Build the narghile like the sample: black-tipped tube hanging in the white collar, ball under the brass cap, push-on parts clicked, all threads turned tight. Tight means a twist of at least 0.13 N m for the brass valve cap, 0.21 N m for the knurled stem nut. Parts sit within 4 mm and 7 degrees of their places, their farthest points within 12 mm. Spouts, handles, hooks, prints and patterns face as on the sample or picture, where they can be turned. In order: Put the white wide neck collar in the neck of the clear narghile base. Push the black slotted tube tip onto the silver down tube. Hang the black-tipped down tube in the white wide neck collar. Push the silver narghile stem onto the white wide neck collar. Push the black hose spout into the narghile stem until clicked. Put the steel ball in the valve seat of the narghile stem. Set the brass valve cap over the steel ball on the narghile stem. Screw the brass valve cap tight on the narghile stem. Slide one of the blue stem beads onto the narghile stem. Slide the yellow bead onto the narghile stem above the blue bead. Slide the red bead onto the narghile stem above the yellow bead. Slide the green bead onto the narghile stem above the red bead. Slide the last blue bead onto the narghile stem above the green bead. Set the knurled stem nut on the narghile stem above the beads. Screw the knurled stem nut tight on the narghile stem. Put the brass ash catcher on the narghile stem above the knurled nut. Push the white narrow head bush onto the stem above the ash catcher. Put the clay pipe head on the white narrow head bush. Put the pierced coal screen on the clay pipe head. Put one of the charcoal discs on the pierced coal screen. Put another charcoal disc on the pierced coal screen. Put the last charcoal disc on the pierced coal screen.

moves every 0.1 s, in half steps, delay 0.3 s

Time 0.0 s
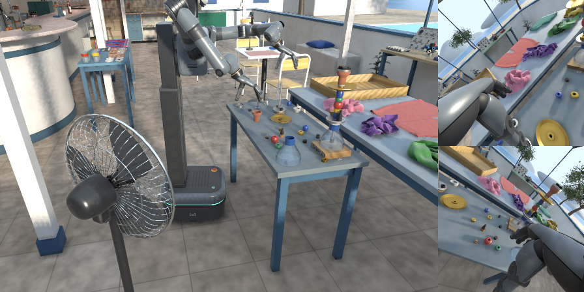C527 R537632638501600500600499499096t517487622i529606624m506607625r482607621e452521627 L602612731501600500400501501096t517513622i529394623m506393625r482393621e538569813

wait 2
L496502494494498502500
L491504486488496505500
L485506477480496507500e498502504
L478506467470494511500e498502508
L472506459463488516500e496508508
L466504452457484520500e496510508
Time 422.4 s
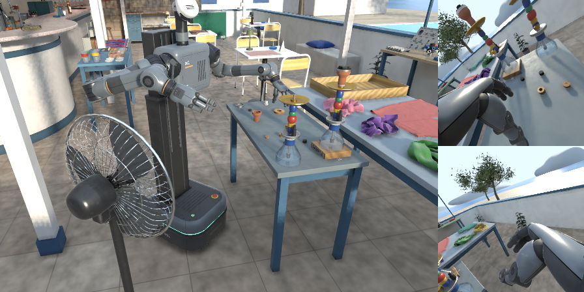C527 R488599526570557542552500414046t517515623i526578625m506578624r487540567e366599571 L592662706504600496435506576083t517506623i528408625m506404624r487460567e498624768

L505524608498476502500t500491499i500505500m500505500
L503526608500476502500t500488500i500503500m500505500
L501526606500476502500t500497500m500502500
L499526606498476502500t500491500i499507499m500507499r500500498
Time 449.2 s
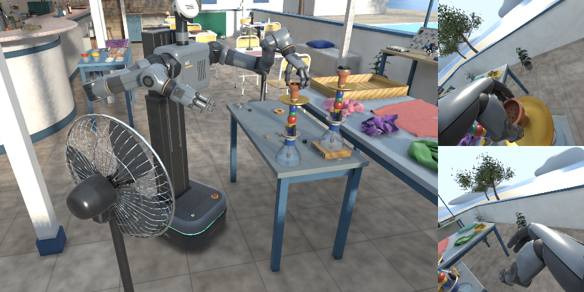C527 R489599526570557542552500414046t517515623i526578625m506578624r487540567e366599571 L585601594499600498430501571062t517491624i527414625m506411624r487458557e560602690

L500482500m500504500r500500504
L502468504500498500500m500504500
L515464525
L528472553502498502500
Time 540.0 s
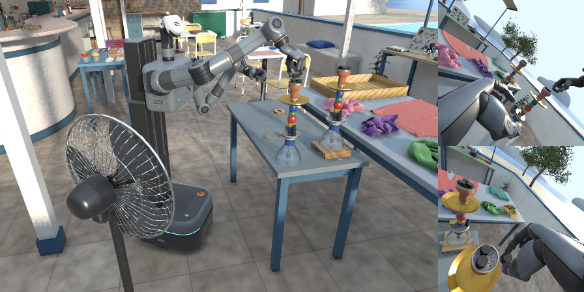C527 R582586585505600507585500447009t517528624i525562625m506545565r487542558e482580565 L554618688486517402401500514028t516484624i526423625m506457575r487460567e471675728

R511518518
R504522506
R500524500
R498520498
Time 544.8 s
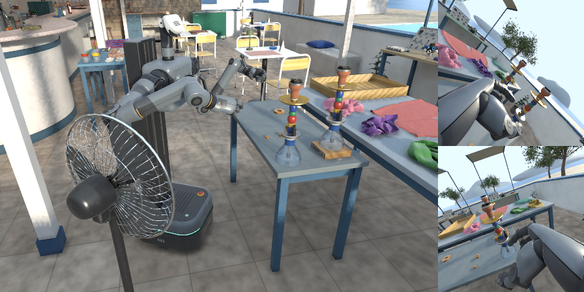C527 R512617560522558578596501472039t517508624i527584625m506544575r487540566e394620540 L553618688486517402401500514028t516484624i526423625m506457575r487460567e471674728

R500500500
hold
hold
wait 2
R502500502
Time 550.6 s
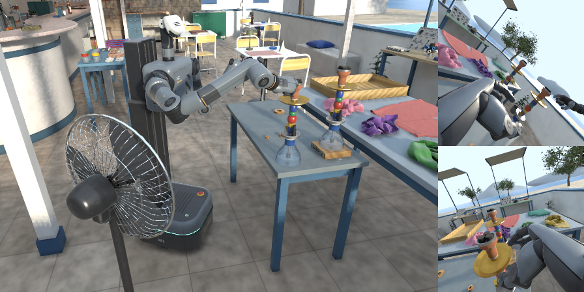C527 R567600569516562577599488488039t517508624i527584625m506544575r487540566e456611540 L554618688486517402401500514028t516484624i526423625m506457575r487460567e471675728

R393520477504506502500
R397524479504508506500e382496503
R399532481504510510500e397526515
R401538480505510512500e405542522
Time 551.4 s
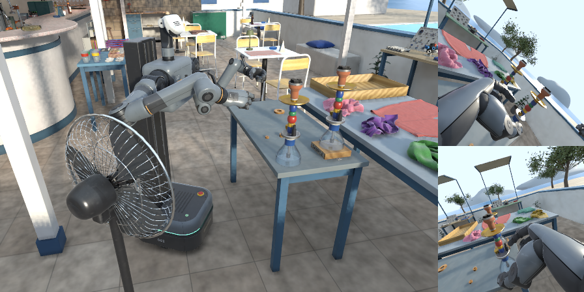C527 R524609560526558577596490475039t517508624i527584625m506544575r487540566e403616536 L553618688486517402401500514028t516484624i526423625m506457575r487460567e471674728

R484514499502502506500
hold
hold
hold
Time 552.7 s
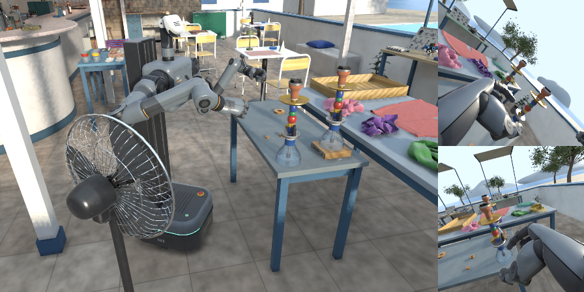C527 R521618556519565574598494481023t517518624i526573625m506544575r487540566e403617536 L553618688487517402401500514028t516484624i526423625m506457575r487460567e471674728

R564454551472476491500i500498500m500500501r500501500
R563452555472476491500t500501500i500503500r500500501
R561452557472476491500i500502500
R561452559472476491500
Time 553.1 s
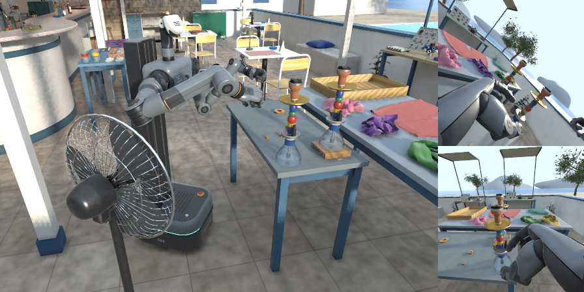C527 R536610562510578562599486502018t517521623i525567624m506544573r487540565e424611533 L553618688487517402401500514028t516484624i526423625m506457575r487460567e471674728

R563452561472476491500
R567454561470478491500
R569458561470480493500
R571462561470480493500
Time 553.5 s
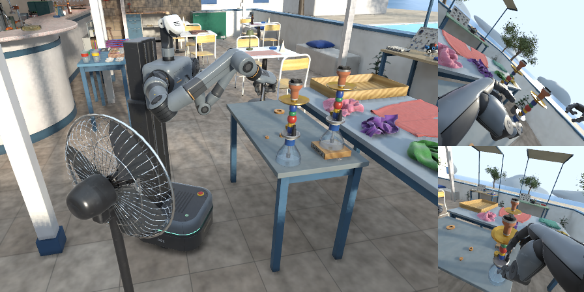C527 R550600574505589544596483524018t517522623i526570625m506544575r487540566e447607537 L554618688487517402401500514028t516484624i526423625m506457575r487460567e471674728

R575466561468480495500
R577472559468482495500
R574480551470486495500
R566490539474488497500
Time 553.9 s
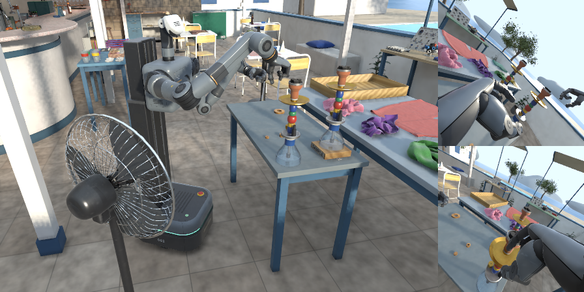C527 R565591586503597523589487543018t517522623i526570625m506544575r487540566e469598548 L554618688487517402401500514028t516484624i526423625m506457575r487460567e471674728

R547500526482492499500
R529506515488496499500
R512506503
hold
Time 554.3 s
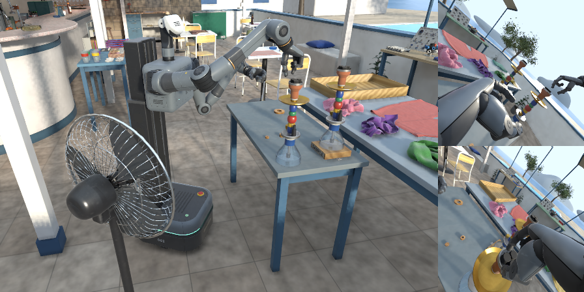C527 R579587596503600503584496554018t517522623i526570625m506544575r487540566e485585568 L554618688487517402401500514028t516484624i526423625m506457575r487460567e471674728

R500500498
hold
hold
R500508496
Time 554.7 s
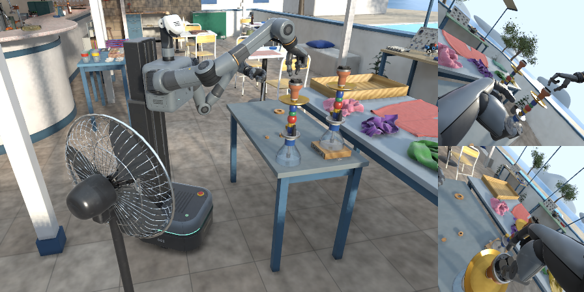C527 R584587598503600496582500557018t517522623i526570625m506544575r487540566e488583574 L554618688487517402401500514028t516484624i526423625m506457575r487460567e471674728

R500516490
R500520490
R500520494t500502500i500499500
R498518498t500503500i500498500m500500499
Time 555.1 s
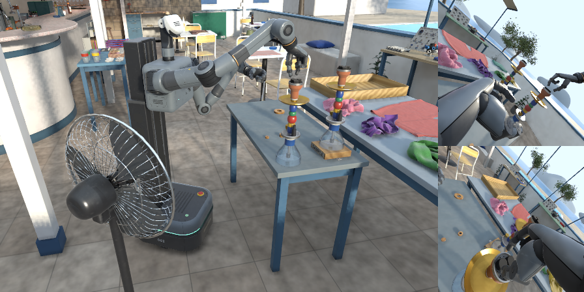C527 R585588598503600496582500557018t517522623i526570625m506544575r487540566e488584573 L554618688486517402401500514028t516484624i526423625m506457575r487460567e471674728

R498514500t500506499i499495499m500500497r500500497
R500508500t499500500i500500501m500501500r500500501
Rt500503500i500497500m500500499r500500499
Rt500497501i500502501m500500502r500500502
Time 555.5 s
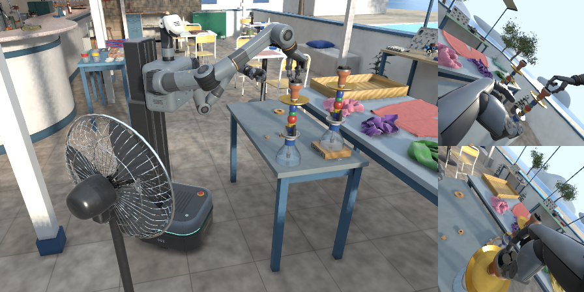C527 R584593597503600496583500557015t517524623i525569625m506544575r487540566e487587571 L554618688486517402401500514028t516484624i526423625m506457575r487460567e471674728

Rt500500501i500497500
Rt500504500i500495500
hold
Rt500505500i499495500
Rt500502499i500498499
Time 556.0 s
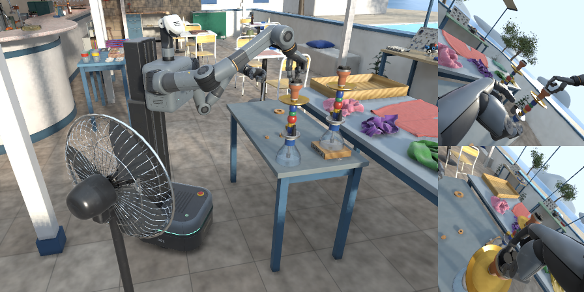C527 R585593597503600496582500557014t517525624i525567625m506544575r487540566e487587570 L554618688486517402401500514028t516484624i526423625m506457575r487460567e471674728

Rt501505499i500494498m500500498r500500498
Rt501506498i499493497m500500497r500500497
Rt501507498
Rm500500497r500500497
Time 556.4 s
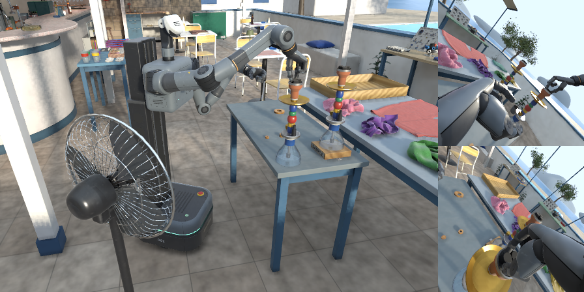C527 R585593597503600496582500557009t516528624i525563625m506544575r487540567e487587570 L554618688486517402401500514028t516484624i526423625m506457575r487460567e471674728

Rm500500497r500500497
Rm500500497
Rt502506499m500500497r500500497
R498498502
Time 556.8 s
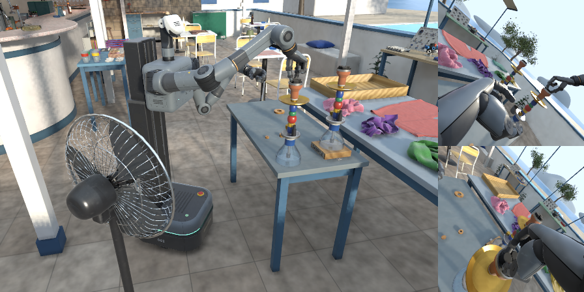C527 R585593597503600496582500557008t516528623i525562624m506544572r487540564e487587570 L554618688486517402401500514028t516484624i526423625m506457575r487460567e471674728

Rm500500497r500501498
R496498502
hold
Rm500501498r500501499
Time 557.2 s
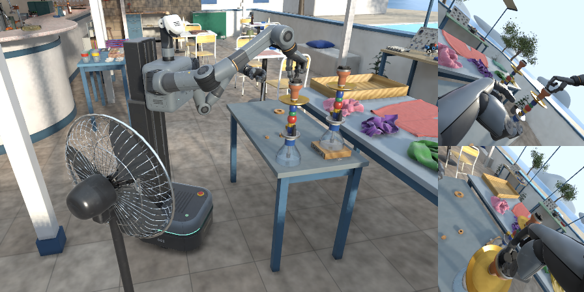C527 R584593597503600496582500557009t516528623i525562624m506544568r487540560e487587570 L554618688486517402401500514028t516484624i526423625m506457575r487460567e471674728

Rt501505499i500496499m500500499
Rt500502500i500499500
Rt500499500i500501500m500499501r500499501
Rt500498500i500501500
Rt500498500i500502500m500500501
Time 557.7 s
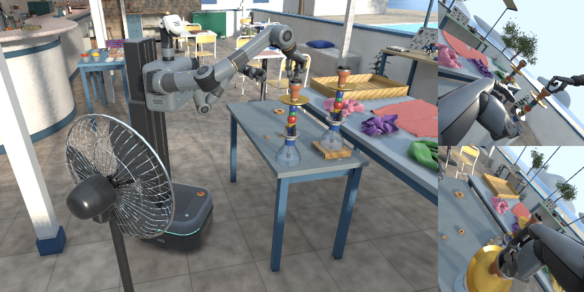C527 R584593597503600496582500557009t517528623i525562624m506545565r487542559e487587570 L554618688486517402401500514028t516484624i526423625m506457575r487460567e471674728

Rt500497500i500502500
Ri500502500
Ri500503500m500500503r500500503
Ri500503500m500500505r500500504
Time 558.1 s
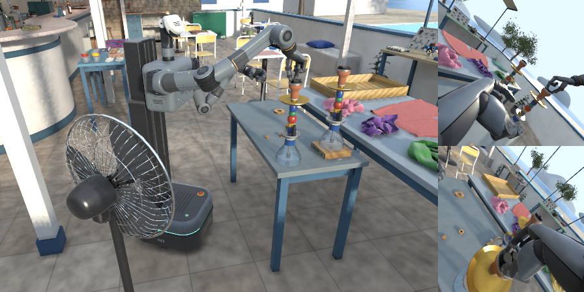C527 R584593597503600496582500557011t516526623i525564625m506544566r487541560e487587570 L554618688486517402401500514028t516484624i526423625m506457575r487460567e471674728

R500496502t500499500i500503500
R500482502t501496500i501506500m500500504r500500503
R496470500m500500503r500500503
R476472495504498496500i500503500m500500503e485492475
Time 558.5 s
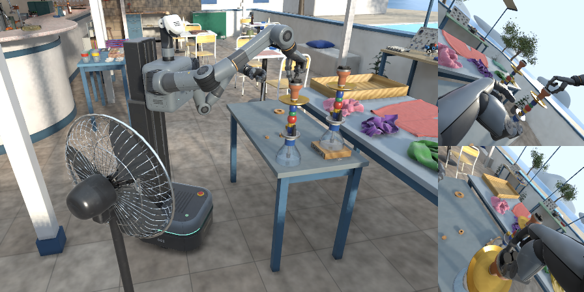C527 R584593597503600496582500557015t516524623i525567625m506544570r487541563e487587570 L554618688486517402401500514028t516484624i526423625m506457575r487460567e471674728

R451486488512498493500t500499500
R427516479518500493500r500500501
R409540474520500493500t500497500i500503500m500500501
R403554472520502493500t500491500i501509500
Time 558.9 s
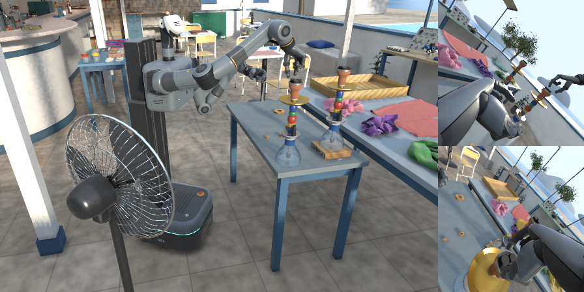C527 R581588597505600498582497557021t517520623i526573625m506544574r487541566e486585569 L554618688486517402401500514028t516484624i526423625m506457575r487460567e471675728

R405556474520504495500t500488500i501511500
R407558474518506499500e391550433
R409560470516508503500t500495500
R410562466514510505500
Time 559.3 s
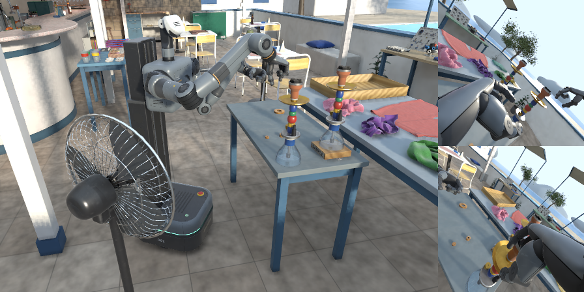C527 R562597592511599512582484555028t517516623i526578625m506544575r487541566e469599548 L554618688486517402401500514028t516484624i526423625m506457575r487460567e471675728

R412562464512512505500
R414564462510516508500
R418564458511518512500
R424564453509518514500
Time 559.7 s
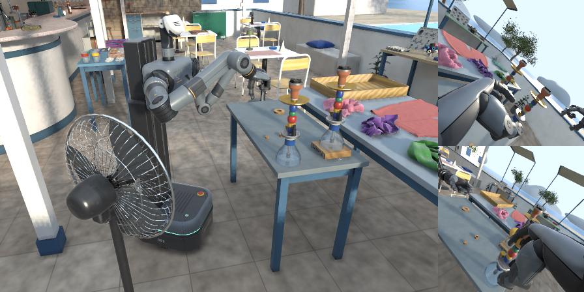C527 R545608587512597521585479548038t517509623i527583625m506544575r487541566e445608536 L554618688486517402401500514028t516484624i526423625m506457575r487460567e471674728

R430564451509518516500
R436566447507520518500
R441566441507522520500
R455562440505520520500
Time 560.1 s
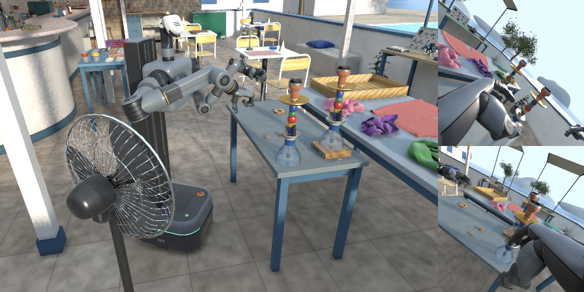C527 R525624576508596528593483534039t517508623i527584625m506544575r487541566e418607533 L553618688486517402401500514028t516484624i526423625m506457575r487460567e471675728

R469556441505518518500
R484540453505514514500
R495526470502510510500
R499512486500504506500
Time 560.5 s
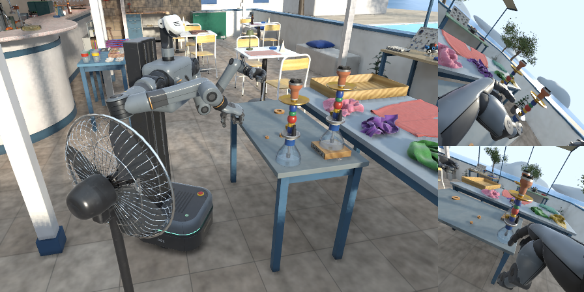C527 R514637564500595532598494518039t517508623i527584625m506544575r487541566e402606535 L553618688486517402401500514028t516484624i526423625m506457575r487460567e471675728

hold
hold
hold
hold
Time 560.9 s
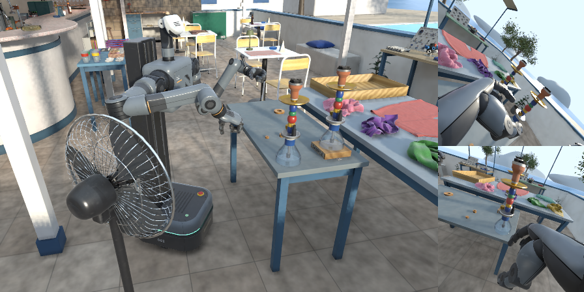C527 R512642559496594534599500512039t517508623i527584625m506544575r487541566e401607536 L554618688486517402401500514028t516484624i526423625m506457575r487460567e471675728

hold
hold
hold
hold
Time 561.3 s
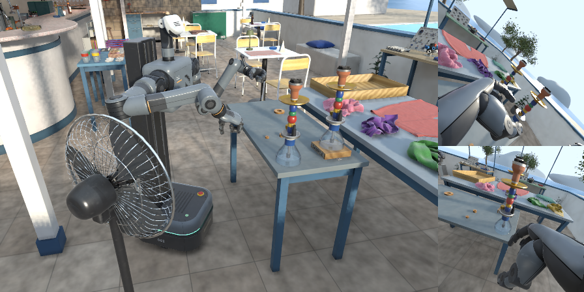C527 R512642559496594534599500512039t517508623i527584625m506544575r487541566e401607536 L553618688486517402401500514028t516484624i526423625m506457575r487460567e471675728

hold
hold
hold
hold
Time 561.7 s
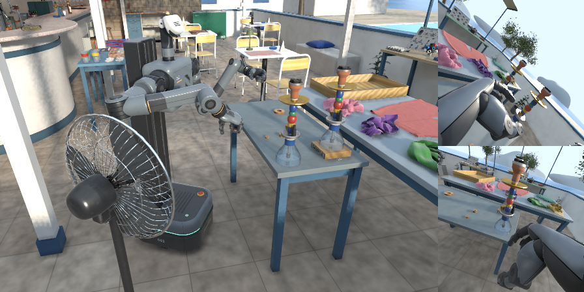C527 R512642559496594534599500512039t517508623i527584625m506544575r487541566e401607536 L553618688486517402401500514028t516484624i526423625m506457575r487460567e471675728

done
